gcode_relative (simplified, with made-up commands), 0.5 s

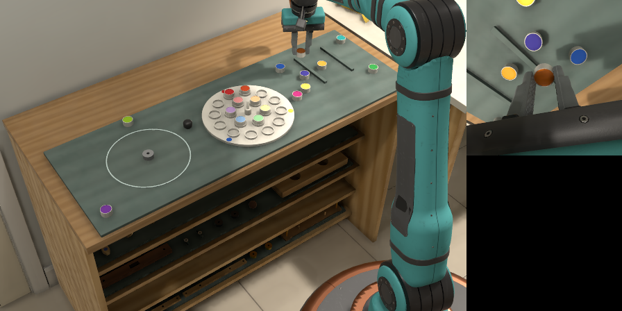R 753 -44 83, 0 0 -100, 31 95 0, 25. Camera -590 687 1123, 68 -26 -69, -38 -93 -2

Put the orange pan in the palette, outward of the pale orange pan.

G91 G1 X-47.9 Y102.6 Z-3.7 A0.0 B0.0 C0.0 S15.5
